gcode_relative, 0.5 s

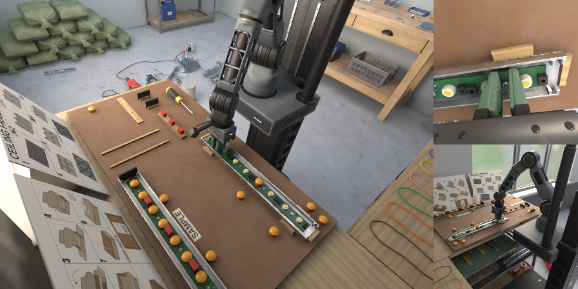R 401 137 50, 0 0 -100, 1 -100 0, 12. Base. Camera 850 581 680, -50 -50 -71, -77 64 9

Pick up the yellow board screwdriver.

G91 G1 X-12.1 Y-101.1 Z28.3 A0.2 B0.0 C24.2 S47.7
